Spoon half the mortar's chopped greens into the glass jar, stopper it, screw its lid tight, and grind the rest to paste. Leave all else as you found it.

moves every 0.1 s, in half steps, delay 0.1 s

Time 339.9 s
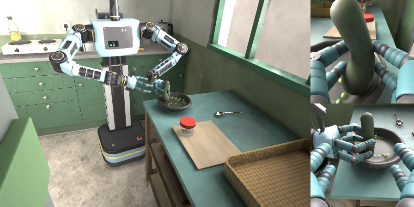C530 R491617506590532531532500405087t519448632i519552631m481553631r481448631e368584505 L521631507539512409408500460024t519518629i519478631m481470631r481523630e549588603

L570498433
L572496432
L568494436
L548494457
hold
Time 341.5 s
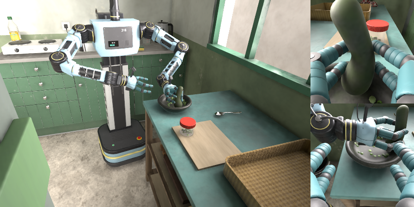C530 R491618506590532531532500405087t519448632i519552631m481553631r481448631e368584505 L536631490539513409408500460024t519518629i519478631m481470631r481523630e548586597

L498496503
L498498503
L498498503
hold
hold
hold
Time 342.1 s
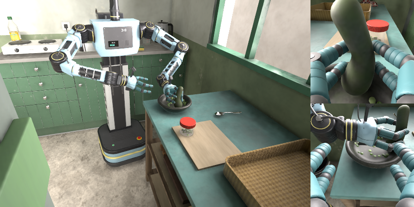C530 R491618506590532531532500405087t519448632i519552631m481553631r481448631e368584505 L536631491539513409408500460024t519518630i519478630m481470631r481523630e548586597

L507498535
L515498568498502499500
L522498594
L524496599
L524496599
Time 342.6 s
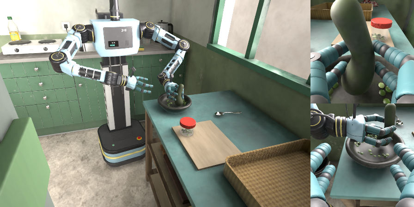C530 R491617506590532531533500405087t519448632i519552631m481553631r481448631e368584505 L539631504539512409408500461024t519518630i519478630m481470631r481523631e552582608

L522498594
L516498566
hold
hold
hold
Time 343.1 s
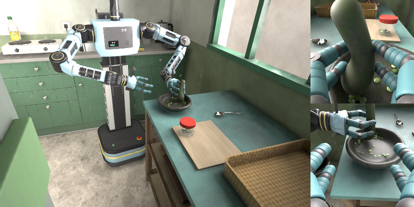C530 R491618506590532531532500405087t519448632i519552631m481553631r481448631e368584505 L542632516539512409408500461024t519518630i519478630m481470631r481523631e554579618

hold
L498496503t499474489m500548472
L500496504
L502496508
L504496509
L505496510
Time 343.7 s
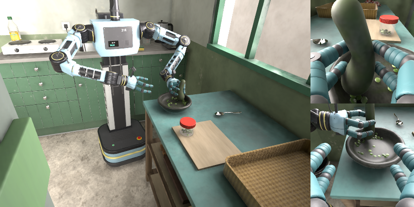C530 R491618506590532531532500405087t519448632i519552631m481553631r481448631e368584505 L543631517539512409408500461024t518519630i519478630m481470630r481523631e554578619

L507496511
L507496511
L507498511
L509498512499498497500
L497498501501500498500
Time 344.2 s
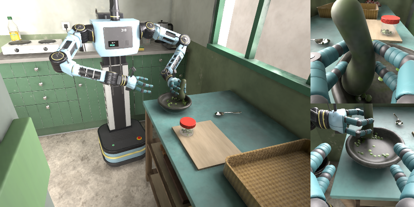C530 R491618505590532531532500405087t519448632i519552631m481553631r481448631e368584505 L544631518538512408408499461024t518519630i519479630m481471630r481524631e554577620

Lt500473487i500545467m500546473
Lt500472487r500452470
hold
hold
hold
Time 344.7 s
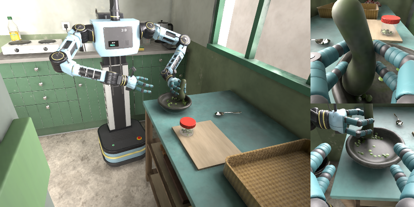C530 R491618506590532531532500405087t519448632i519552631m481553631r481448631e368584505 L544631518539512409408500461024t519519630i519479630m481471630r481525631e554577620

hold
hold
L494498499
L478498482
L458498465500498500500
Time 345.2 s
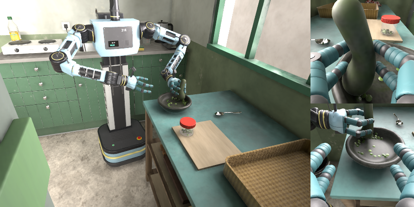C530 R491618506590532531532500405087t519448632i519552631m481553631r481448631e368584505 L544631518539512409408500461024t519519630i519479630m481471630r481525631e554578619

L447498453
L445500452
L458506465
L475512483501500498500
L489510495
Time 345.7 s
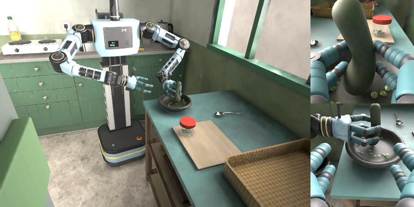C530 R491618505590532531532500405087t519448632i519552631m481553631r481448631e368584505 L535633509539512409408500460024t519519630i519479630m481471630r481525631e551584610

hold
hold
hold
hold
hold
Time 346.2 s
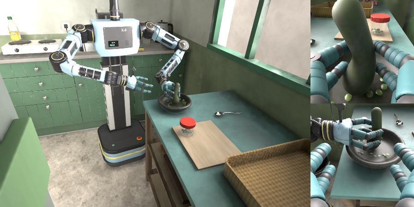C530 R491618505590532531532500405087t519448632i519552631m481553631r481448631e368584505 L534634508540512409408501460024t519519630i519479630m481471630r481525631e551585609

hold
L479498499i500545468m500546474r500452469
L456500492
L461502471
L492504448
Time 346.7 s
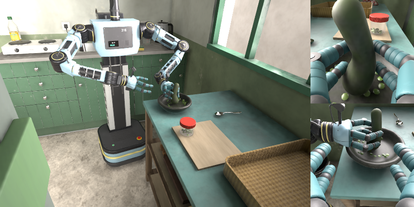C530 R491617506590532531532500405087t519448632i519552631m481553631r481448631e368584505 L530634507540512409408501460024t519519630i519479630m481471630r481525631e550587606

L534504455
L569504484
L571504530
L554504569
L510506586
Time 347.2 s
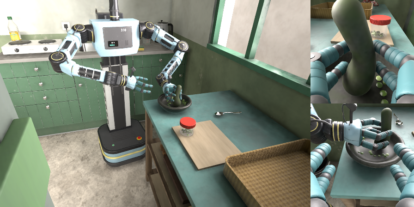C530 R490618505590532531532500405087t519448632i519552631m481553631r481448631e368584505 L538634503539512409408501460024t519519630i519479630m481471630r481525631e551585609

L468504586
L432504557
L413508524t500485489i500522484m500543477
L412506479t500484489i500521486
L504500500500500500500m500543477
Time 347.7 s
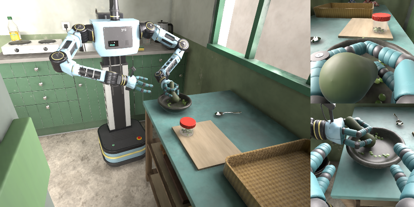C530 R491617506590532531533500405087t519448632i519552631m481553631r481448631e368584505 L530634515540511409408502460000t519508626i519499622m481474629r481523631e550587611

Lt500484490
Li500522484r500454469
hold
Li500521484
Lt500487491i500519486m500539479r500456471
